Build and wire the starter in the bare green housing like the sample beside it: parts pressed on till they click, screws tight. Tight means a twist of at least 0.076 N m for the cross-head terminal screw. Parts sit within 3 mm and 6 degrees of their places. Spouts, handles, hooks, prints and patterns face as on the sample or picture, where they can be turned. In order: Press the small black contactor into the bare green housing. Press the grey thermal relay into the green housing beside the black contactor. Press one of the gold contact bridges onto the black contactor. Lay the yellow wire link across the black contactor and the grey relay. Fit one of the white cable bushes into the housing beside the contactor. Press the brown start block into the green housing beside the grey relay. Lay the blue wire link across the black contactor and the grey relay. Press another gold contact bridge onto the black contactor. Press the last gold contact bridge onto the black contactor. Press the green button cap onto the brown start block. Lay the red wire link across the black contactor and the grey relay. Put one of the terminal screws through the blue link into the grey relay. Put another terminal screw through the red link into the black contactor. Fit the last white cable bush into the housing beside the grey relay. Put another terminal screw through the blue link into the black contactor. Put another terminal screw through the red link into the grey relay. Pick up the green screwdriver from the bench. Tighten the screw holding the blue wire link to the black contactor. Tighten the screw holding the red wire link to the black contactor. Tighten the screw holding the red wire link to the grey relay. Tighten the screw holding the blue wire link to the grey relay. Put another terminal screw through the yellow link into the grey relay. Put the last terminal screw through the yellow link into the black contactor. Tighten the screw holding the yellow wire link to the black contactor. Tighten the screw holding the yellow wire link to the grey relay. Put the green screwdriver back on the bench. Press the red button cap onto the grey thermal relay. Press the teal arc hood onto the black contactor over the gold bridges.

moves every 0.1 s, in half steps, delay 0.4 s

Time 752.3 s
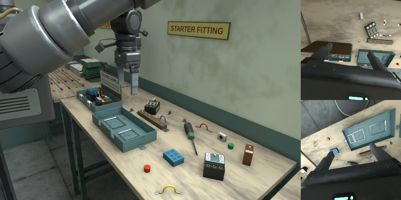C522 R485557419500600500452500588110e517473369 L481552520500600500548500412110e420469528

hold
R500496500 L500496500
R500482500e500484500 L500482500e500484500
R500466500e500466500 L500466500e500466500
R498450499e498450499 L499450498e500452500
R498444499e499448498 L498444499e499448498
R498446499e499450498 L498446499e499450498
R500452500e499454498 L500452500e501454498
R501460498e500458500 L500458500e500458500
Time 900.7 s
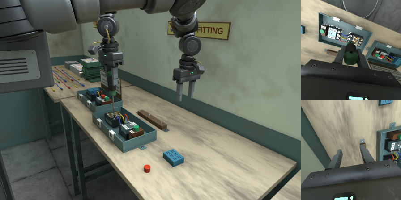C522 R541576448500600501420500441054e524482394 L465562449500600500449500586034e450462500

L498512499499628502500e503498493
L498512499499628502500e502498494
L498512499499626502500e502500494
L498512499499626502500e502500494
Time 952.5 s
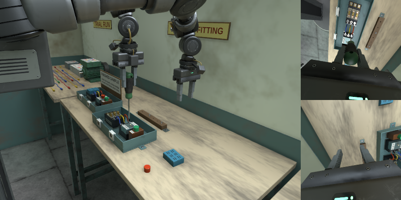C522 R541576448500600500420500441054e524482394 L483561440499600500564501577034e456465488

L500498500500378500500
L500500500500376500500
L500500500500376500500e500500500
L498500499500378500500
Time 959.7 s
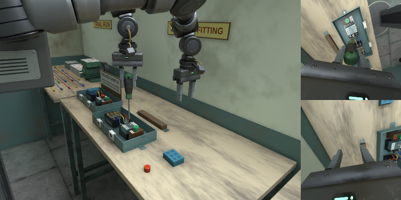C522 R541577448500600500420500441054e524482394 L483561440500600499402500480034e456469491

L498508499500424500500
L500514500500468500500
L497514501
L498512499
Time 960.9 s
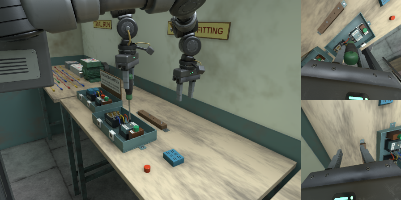C522 R541576448500600500420500441054e524482394 L483562440501600500470501405034e457471491

L500512500499630502500e499484487
L500512500499630502500e497480484
L499512497499628502500
L499512497499628502500
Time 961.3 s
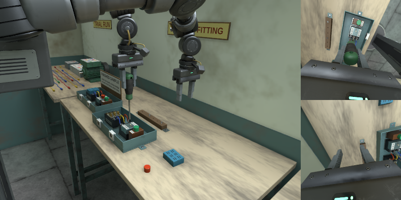C522 R541576448500600500420500441054e524482394 L483562441501600500410501456034e456466489

L499512497499630502500
L498512499499630502500
L498514499499630502500e497482480
L498514499499628502500e496478475
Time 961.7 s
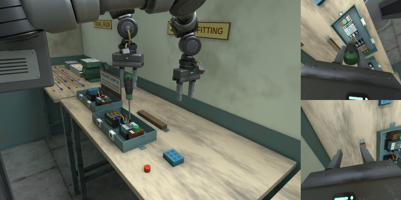C522 R541576448500600500420500441054e524482394 L484562441500600500408501539034e455461486

L498514499499628502500
L496514499499630502500e503500491
L496514499499628502500e504506495
L498514499499628502500e506514500
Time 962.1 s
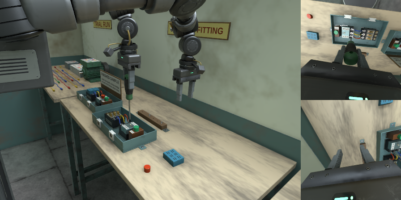C522 R541576448500600500420500441054e524482394 L484562441500600500470500595034e454456482

L498514499499628504500e505510498
L498514499500628504500e507516505
L497514501501628503500e504510500
L497514501499630502500e505512504
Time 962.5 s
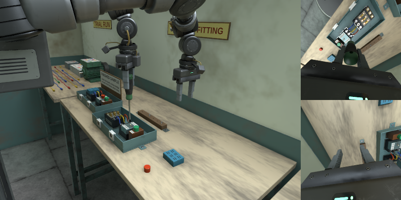C522 R541576448500600501420500441054e524482394 L484562440500600500553500585034e453455480

L497514501499630504500e504506500
L497514501501630503500e506512502
L497514501501628503500e504510500
L497514501501628503500e501500492
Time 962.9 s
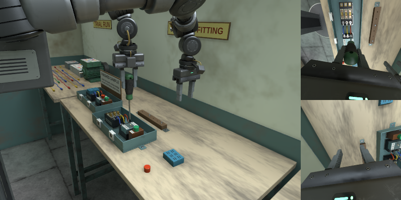C522 R541576448500600501420500441054e524482394 L484562440500600501599499516034e453455480

L499512502501616503500
L499504502499562502500
L499496502499496502500
L499494502499432502500
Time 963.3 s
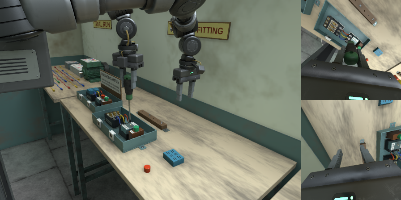C522 R541576448500600500420500441054e524482394 L483562440501600501576500436034e453455480

L500496500499394502500
L499498497500374500500
L498498499500370500500
L498500499501368498500e506522517
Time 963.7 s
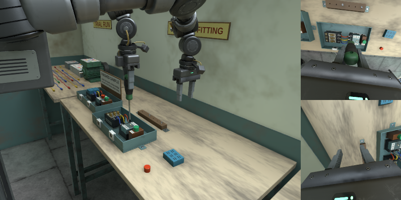C522 R541577448500600500420500441054e524482394 L483562440500600500556500417034e453454480

L500500500500370500500
L500500500500370500500
L500500500500368500500
L500500500501368498500
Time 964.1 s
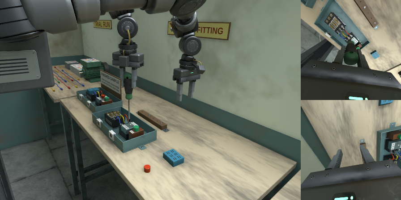C522 R541576448500600500420500441054e524482394 L483562440499600500599501487034e454459484

L500500500500368500500e504522512
L500500500500370500500
L500498500500370500500e502512507
L500498500500370500500
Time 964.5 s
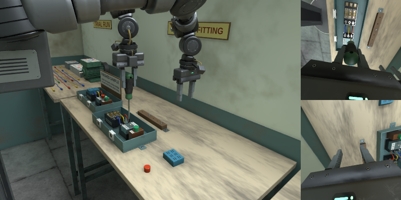C522 R541576448500600500420500441054e524482394 L483562440499600500572501569034e456465488

L498500499500368500500
L498500499500368500500e505524510
L499500502500368500500e500500500
L499500502500370500500
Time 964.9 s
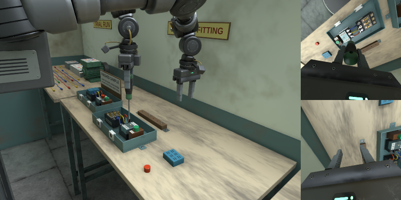C522 R541577448500600500420500441054e524482394 L484562440499600499492501600034e456468490

L498498499500370500500e500500500
L498498499500370500500e500494496
L500498500500368500500
L500500500500368500500e499494497
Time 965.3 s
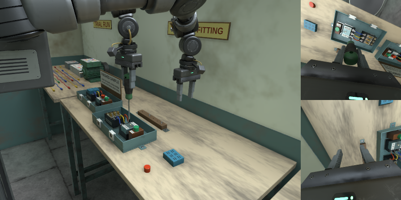C522 R541577448500600500420500441054e524482394 L484562441500600499417500556034e456470491

L498500499500368500500e501500498
L500498500500370500500
L498502499500378500500e501500498
L500508500500420500500
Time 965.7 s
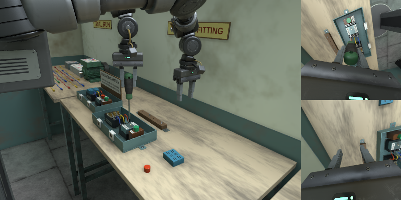C522 R541576448500600500420500441054e524482394 L483562441500600500404500471034e456470491

L498514499500464500500e501494492
L498514499e503506497
hold
hold
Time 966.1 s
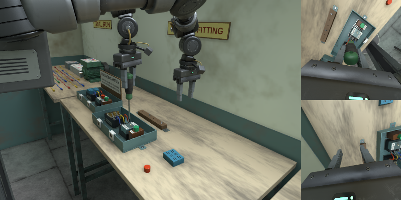C522 R541577448500600500420500441054e524482394 L483562441500600500459500409034e457470490

hold
L500512500499548502500
L500512500499596502500
L498512499500624500500e497484490
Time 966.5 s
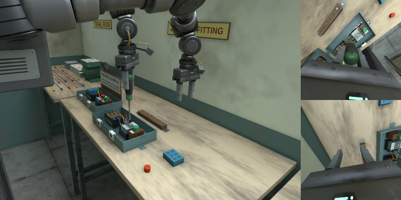C522 R541576448500600501420500441054e524482394 L483563440501600500466501406034e457470490

L498512499500626500500e496480488
L500512500499626502500e497480484
L500512500501628503500e499484487
L500512500499628502500e499486485
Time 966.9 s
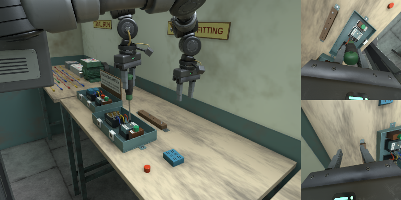C522 R541576448500600500420500441054e524482394 L483563441501600500432500426034e456467489

L498512499499626502500e497484484
L498512499499628502500e498482482
L498512499499628502500e499484480
L499512497499628502500e499484478
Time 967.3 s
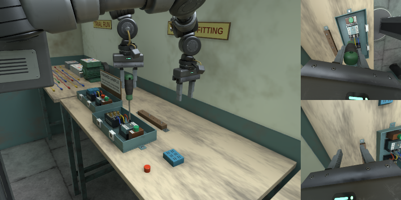C522 R541576448500600500420500441054e524482394 L484563441501600500400501502034e455462487

L499512497499628502500e498484476
L496512499499628502500e502500488
L496512499499628502500e502504494
L498512499499628502500e505510498
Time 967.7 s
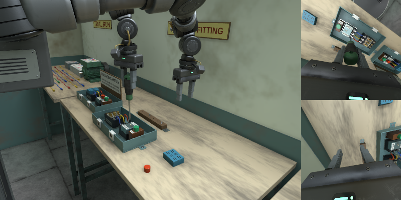C522 R541576448500600500420500441054e524482394 L484563441500600499435501576034e454457483

L498512499499628502500e505508498
L498512499501628503500e506510500
L498512499501622503500e506512500
L498512499501598503500e503508497
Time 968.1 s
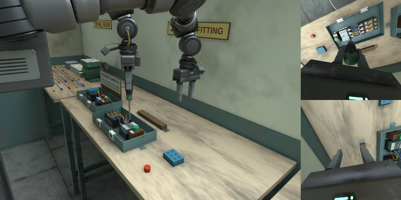C522 R541576448500600500420500441054e524482394 L484563440500600500514500599034e453455481

L502500501500458500500e500500500
L501500503498424499500
hold
hold
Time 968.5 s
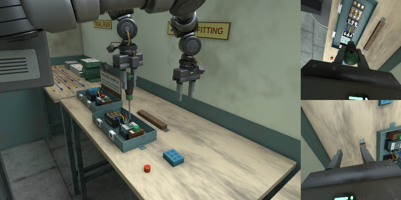C522 R541576448500600501420500441054e524482394 L484563440500600501582500557034e454456481

hold
L501490498502496501500
L501480498502486501500
L501478498500446500500
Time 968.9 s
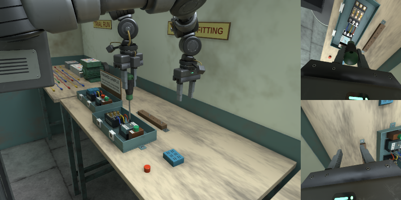C522 R541577448500600500420500441054e524482394 L484563441500600500564500577034e454456481

L498486499498406499500e499506515
L499492502498382499500
L499494502500374500500
L495498496500372500500
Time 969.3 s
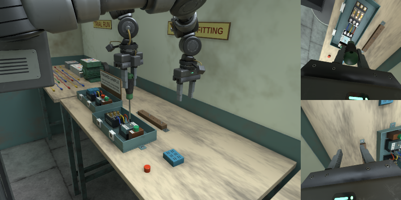C522 R541577448500600500420500441054e524482394 L484560440500600501558500581034e453455482

L489500489501374498500e506520513
L481500487501376498500e506518507
L477498483498374499500e505520508
L475498482498374499500e507524509
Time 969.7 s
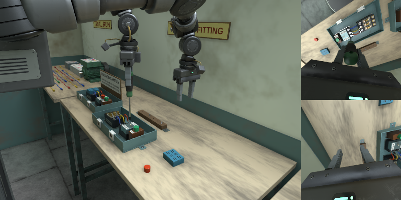C522 R541576448500600500420500441054e524482394 L484559441500600500482500598034e454459486

L474500484498374499500e507522505
L480500486500374500500e508520501
L483500487500374500500e508522501
L490500492498374499500e506520502
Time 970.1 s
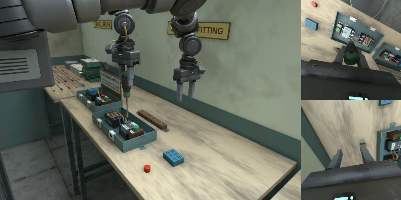C522 R541576448500600500420500441054e524482394 L480559438501600500414501551034e455463488

L495502496498374499500e501502498
L498502499498374499500e500496496
L500502500498382499500
L498502499500422500500
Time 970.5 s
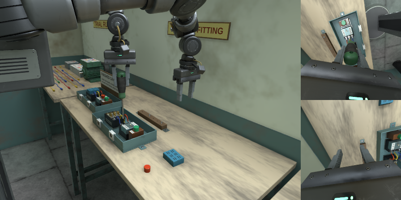C522 R541576448500600500420500441054e524482394 L477559435501600500405501468034e457467488

L500502500500466500500
L500500500
hold
hold
